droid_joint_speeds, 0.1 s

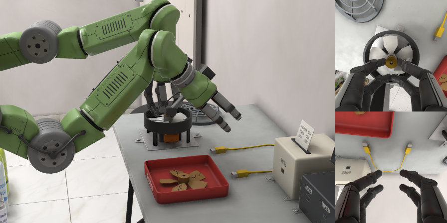R joints -4 17 26 92 36 -111 -54, 685 -152 120, 68 6 -73, -8 100 0, 37, tips 18 -27 147, 18 27 147, -18 27 147, -18 -26 146. L joints -19 20 74 15 126 140 -111, 578 24 82, 0 -1 -100, 24 -97 1, 19, tips 19 18 146, 18 -17 146, -18 -5 142, -18 6 141. Torso joints 651. Base. Camera 211 -1291 609, 26 90 -36, 96 -28 0

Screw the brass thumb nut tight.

[0.00, 0.04, -0.06, 0.05, 0.02, -0.03, 0.02, 0.71, 0.000, 0.000, 0.000, 0.000, 0.000, 0.000, 0.000, 0.000, 0.000, 0.000, 0.000, 0.000, 0.04, 0.00, 0.11, -0.15, 0.06, -0.06, -1.61, 0.97, 0.000, 0.000, 0.000, 0.000, 0.000, 0.000, 0.000, 0.000, 0.000, 0.000, 0.000, 0.000, -0.004, 0.000, 0.000, 0.00]
